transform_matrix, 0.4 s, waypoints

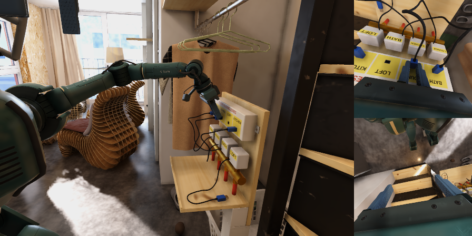R 301 -179 1219, 0 0 -100, 0 100 0, 110. L 678 305 965, 50 0 -86, -1 100 0, 17. Base. Camera 408 -422 1178, 13 95 -29, 99 -13 3
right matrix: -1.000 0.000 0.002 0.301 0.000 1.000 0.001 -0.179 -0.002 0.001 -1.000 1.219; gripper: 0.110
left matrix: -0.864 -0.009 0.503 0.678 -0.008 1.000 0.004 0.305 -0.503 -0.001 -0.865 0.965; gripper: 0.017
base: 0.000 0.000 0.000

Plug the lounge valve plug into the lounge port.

right matrix: -1.000 0.000 0.000 0.303 0.000 1.000 0.001 -0.179 0.000 0.001 -1.000 1.219
left matrix: -0.854 -0.011 0.521 0.689 -0.009 1.000 0.007 0.306 -0.521 0.001 -0.854 0.964; gripper: 0.000
